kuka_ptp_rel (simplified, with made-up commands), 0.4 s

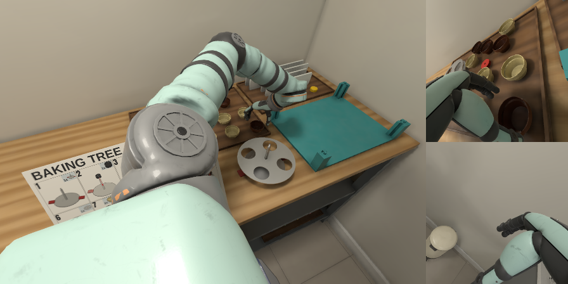R joints 5 90 26 92 -122 99 153, 402 -541 383, 0 0 -100, 100 0 0, 81, tips 13 -10 103, 18 89 104, 3 90 105. L joints 70 70 -102 69 -128 99 -65, 416 553 62, 0 0 -100, 61 -80 0, 68, tips 13 1 104, 18 -79 106, 3 -80 105. Torso joints 363. Base. Head 67 48. Camera 36 72 611, 24 61 -75, 92 -39 -3

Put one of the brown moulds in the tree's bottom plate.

R: PTP_REL {A1 0.10, A2 0.03, A3 -0.14, A4 -0.02, A5 0.03, A6 -0.04, A7 0.04}
L: PTP_REL {A1 -0.87, A2 -0.75, A3 0.22, A4 -1.14, A5 0.21, A6 -0.79, A7 0.12}
L: GRIP(68.2)
